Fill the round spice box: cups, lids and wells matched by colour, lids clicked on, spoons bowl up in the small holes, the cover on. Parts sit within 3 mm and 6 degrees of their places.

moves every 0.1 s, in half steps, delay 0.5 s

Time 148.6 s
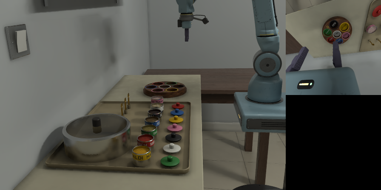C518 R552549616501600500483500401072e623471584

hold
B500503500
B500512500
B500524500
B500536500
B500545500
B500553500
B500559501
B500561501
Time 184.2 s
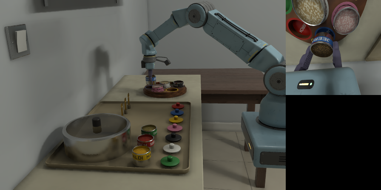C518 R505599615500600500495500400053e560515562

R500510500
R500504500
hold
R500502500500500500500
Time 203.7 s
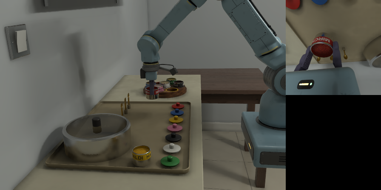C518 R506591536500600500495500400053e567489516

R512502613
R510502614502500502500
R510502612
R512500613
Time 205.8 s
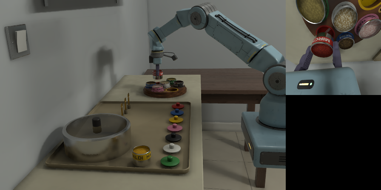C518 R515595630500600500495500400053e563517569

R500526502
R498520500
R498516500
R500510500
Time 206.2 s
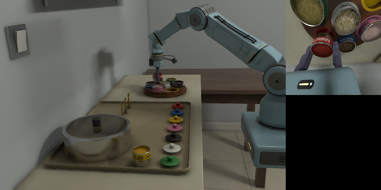C518 R515600630500600500495500400053e563518569

hold
hold
R500502500500500500510
hold
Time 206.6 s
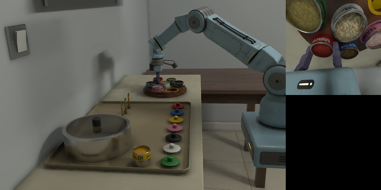C518 R516606630500600500495500400053e562521570

hold
hold
R500494498
R500482496
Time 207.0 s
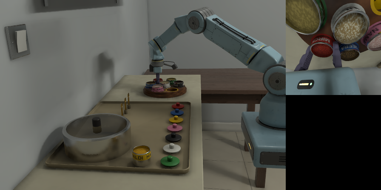C518 R515607630500600500495500400053e561521571

R499462492
R499440484
R497444458
R492472422
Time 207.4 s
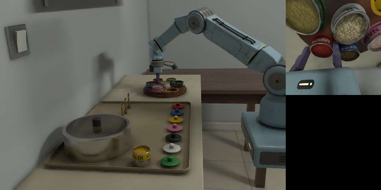C518 R515607630500600500495500400063e561521571

R489496397e493450432
R488502389e493452428
R488502389e497458432
R488502391e499462436
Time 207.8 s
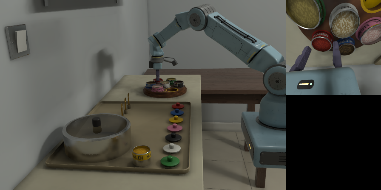C518 R515600628500600500495500400063e563517568

R488504393e500468438
R488502391e500470440
R488502391e500474440
R488502391e500478440
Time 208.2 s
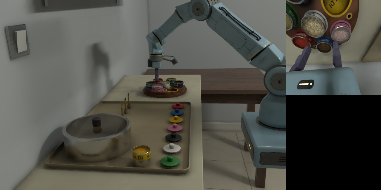C518 R513596608500600500495500400063e563506555

R488504391e500482440
R488504391498500498500
R488502391
R488502391
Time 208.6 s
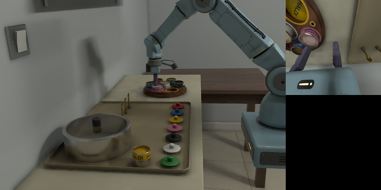C518 R511597584499600501495501400063e563498541

R488502391
R488504391
R488504393
R488502393
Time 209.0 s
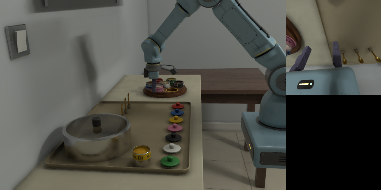C518 R508597561500600500495500400063e563494528

R488502391
R488502393
R488502391
R488502391
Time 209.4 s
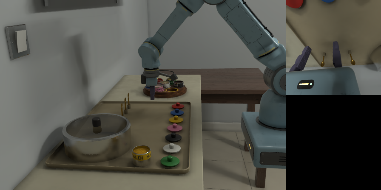C518 R506598537500600500495500400063e563492515

R488504391
R488504391e498514438
R488502391e498516438
R488502391e498518442
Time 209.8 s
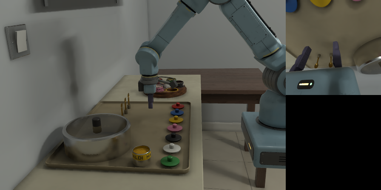C518 R503598513500600500494500400063e563492503

R488504393e496522444
R488502393e496524444
R490502392e496528446
R488502391e496532444
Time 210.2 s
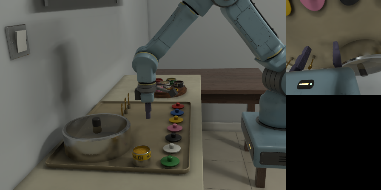C518 R501599489500600500494500400063e563494491

R489502397e494534448
R489502407e495534452
R493502424e495530460
R494502444e496522472
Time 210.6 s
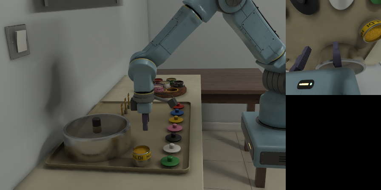C518 R498600465500600500495500400063e563498478

R496500466e495514484
R497500484e497508492
R500500494e498504496
R500500498e498500500
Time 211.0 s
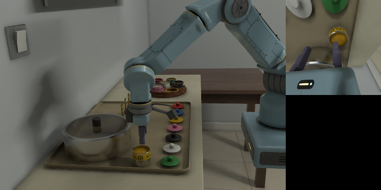C518 R496600443500600500495500400063e562505467

Re498500500
hold
R500500500500500498500
hold
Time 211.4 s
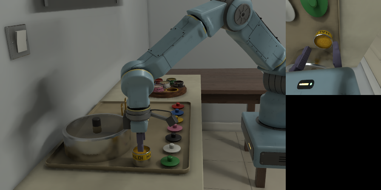C518 R495600434499600500495500400063e561509462

hold
R500510500
R500520500
R500526502
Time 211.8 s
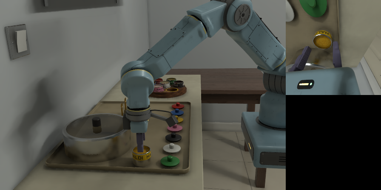C518 R495600434499600500495500400063e561509462

R500528504
R500526502
R500520502
R500510502
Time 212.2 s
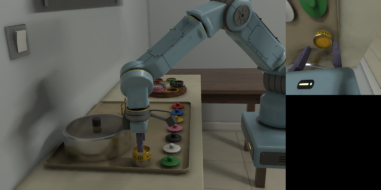C518 R495601434500600500495500400063e561510462

hold
hold
R500500500
R500500500500500500460
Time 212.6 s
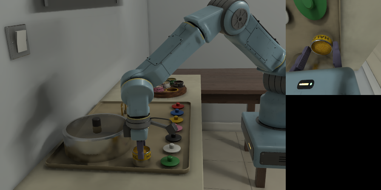C518 R495607435500600500495500400063e559512462

R500500500500500500460
R500500500500500500460
R500500500500500500460
R500498500500500500490
R500488500500500500490
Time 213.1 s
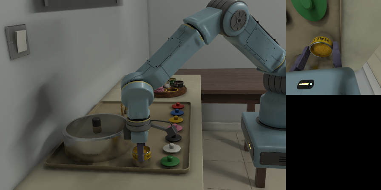C518 R495608435500600500495500400063e559512461

R500472502500498500490
R503446510
R506428524
R512428549
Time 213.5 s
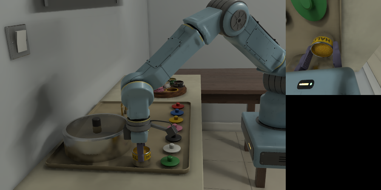C518 R495608435500600500495500400053e559512461

R517442575
R523466593
R525484604500500500500
R523498605
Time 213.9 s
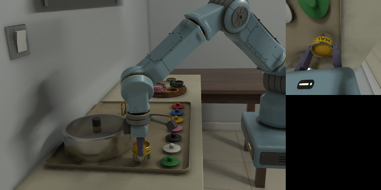C518 R495602436500600500495500400053e561509463

R524502607
R524502607
R524502607
R524502607e515478543
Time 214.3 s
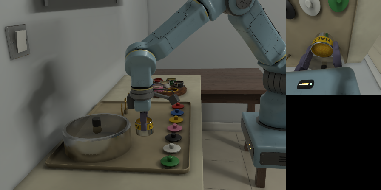C518 R499590450500600500495500400053e566498473

R525502604
R525502604
R524502607
R524502607
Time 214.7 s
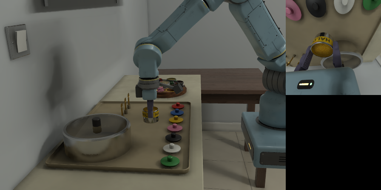C518 R504590473500600499495499400053e570491485

R524502607502500502500
R524502607
R523502605
R523502605
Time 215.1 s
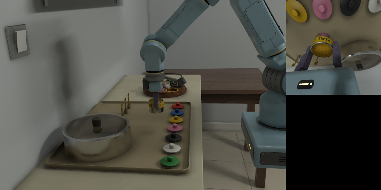C518 R509590496500600499495499400053e572486495

R524502607
R524502607
R523502605
R523502605
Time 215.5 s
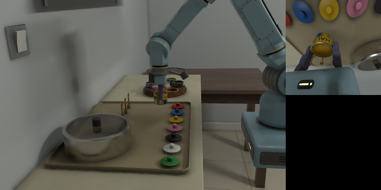C518 R514591520500600500495500400053e574484506

R524502607
R523502605
R526500606
R525502604
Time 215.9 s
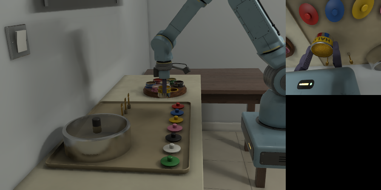C518 R520591543500600500495500400053e574484517

R523504603
R519506595e491520547
R518508581
R514508559
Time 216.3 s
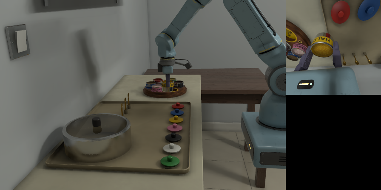C518 R525592566500600500495500400053e574486528

R511508541
R505508520
R501506508
hold
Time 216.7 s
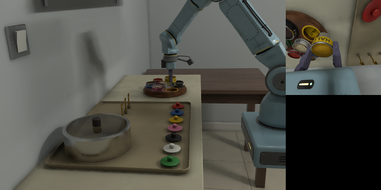C518 R530593588500600500495500400053e573490540

hold
hold
hold
R500514500
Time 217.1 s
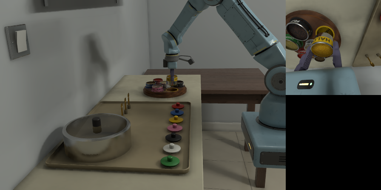C518 R532595597500600500495500400053e572493546

R500528500
R498534502
R500534500
R500530500
R500526500
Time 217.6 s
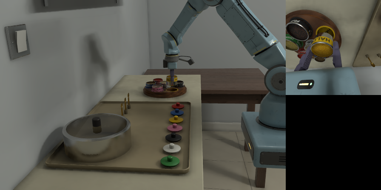C518 R532595598500600500495500400053e572493546

R500520500
R500516500
R500510500
hold
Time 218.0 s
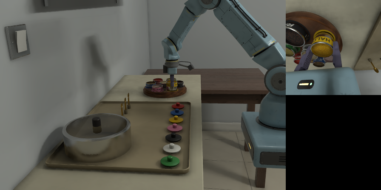C518 R532602598500600500495500400053e569496548

hold
R502502500500502500510
hold
R500502500500500500500
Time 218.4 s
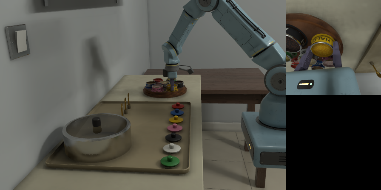C518 R532606598500600500495500400053e568498550

hold
R500496500
R500486498
R501468492
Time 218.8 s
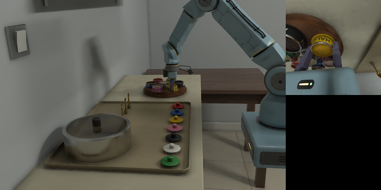C518 R532607598500600500495500400056e568498550

R501448484
R501452462
R501476430
R503500408
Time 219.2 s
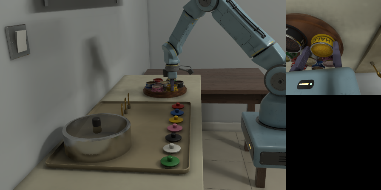C518 R532606598500600500495500400063e568498550

R503514400
R503520404
R503524402
R505522407
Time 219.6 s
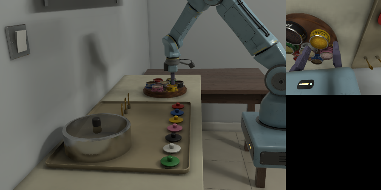C518 R532597591500600500495500400063e572493545

R502518420
R501514436
R503512452
R502508470
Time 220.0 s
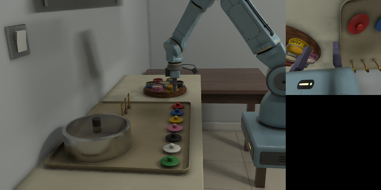C518 R533600570500600500495500400063e573488534

R501504486
R500500494
hold
R500500500
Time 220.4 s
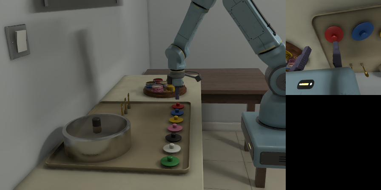C518 R534604554500600500495500400063e573486526

hold
hold
hold
R500508502500500500466
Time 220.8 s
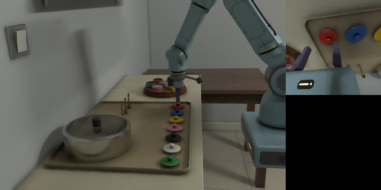C518 R534605551500600500495500400063e573486524

R502516504
R502522504
R500526504e480514505
R500522504
R500518502
hold
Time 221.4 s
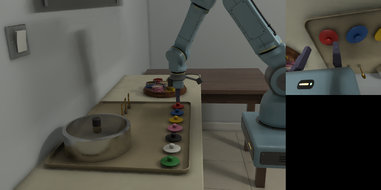C518 R534606551500600500495500400061e572486524

hold
R500500500
hold
R500500500500500500471
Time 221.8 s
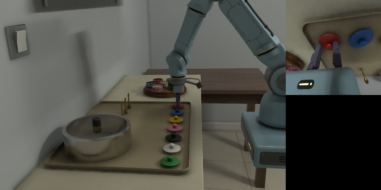C518 R534610552500600500495500400029e569489526

hold
hold
hold
hold
hold
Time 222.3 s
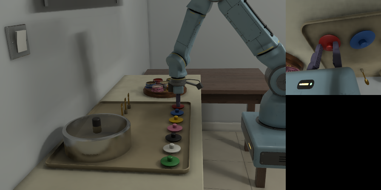C518 R534611552500600500495500400029e568490527

R500498500
R500488500
R500472502
R497448510
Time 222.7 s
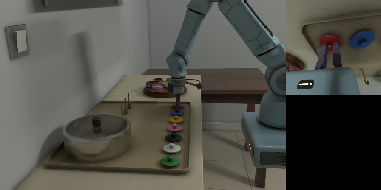C518 R534611552500600500495500400015e568490527

R494428525
R490428553
R484438579
R479462596
R477480602
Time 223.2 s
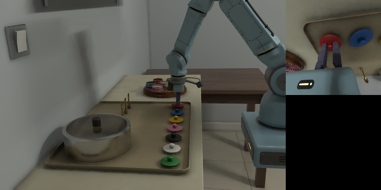C518 R534608552500600500495500400015e570488526

R475492606
R476494608
R476496610
R478496608
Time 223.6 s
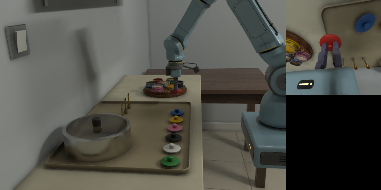C518 R532594563500600500495500400015e577484527

R478494608
R477494606
R476496608
R475502606
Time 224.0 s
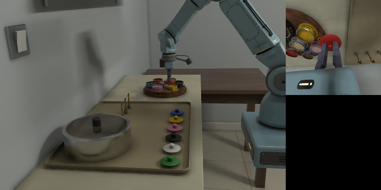C518 R527591586500600500495500400015e572490538

R479506596
R482510581
R488514559
R492516535
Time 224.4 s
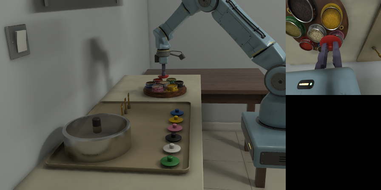C518 R522590609500600500495500400015e567500552

R495512516
R498508506
hold
hold
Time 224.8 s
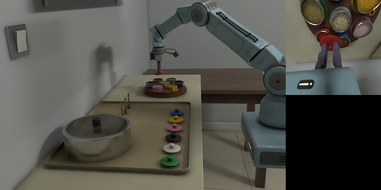C518 R517591630500600500495500400015e563515567

hold
hold
hold
R500512500
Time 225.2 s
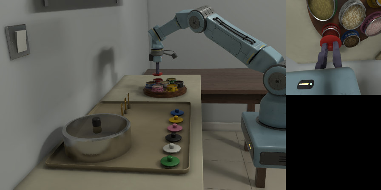C518 R516594635500600500495500400015e562520571

R502524500
R502532500e490512503
R502532500e490512501
R500532500
R500526500
R500524500
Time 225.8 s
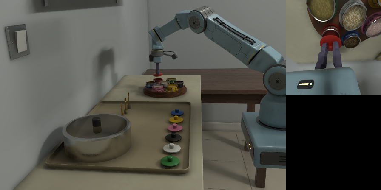C518 R516595635500600500495500400015e562520571

R500532500
R500532500
hold
R500532500
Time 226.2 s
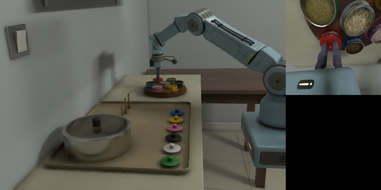C518 R516601635500600500495500400015e561523571

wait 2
R500518500
R500506500
R500496500
R500488500
R500488500
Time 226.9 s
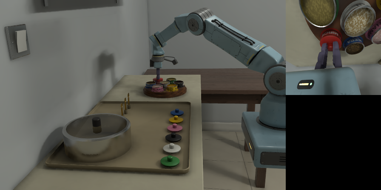C518 R516601635499600501495501400015e561523571

R500492500
hold
hold
hold
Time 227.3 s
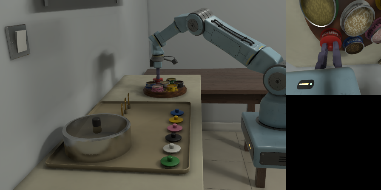C518 R516601635500600500495500400015e561523571

R500508500
R500516500
R500514500
hold
hold
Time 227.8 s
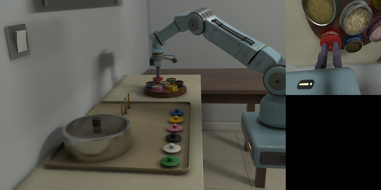C518 R516600635500600500495500400015e561522571

R500504500500500500514
hold
hold
hold
